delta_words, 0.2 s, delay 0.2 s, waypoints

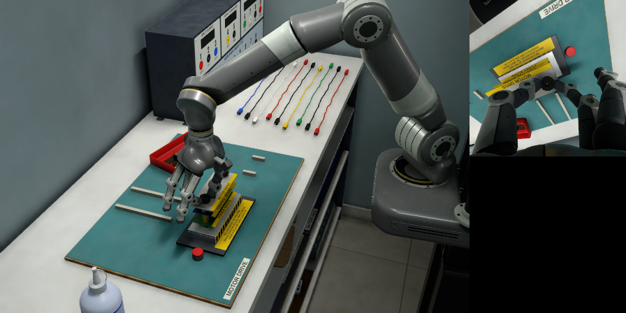R -86 840 1091, 0 100 0, -77 0 -64, 20, tips 0 -24 175, 30 95 176, 0 20 177, -30 95 176. Base. Camera 992, -1 55 83, 100 1 0

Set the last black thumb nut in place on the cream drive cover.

R down 2 cw 50 close 15t500514495i500500500m500478491r500501500 B500500500
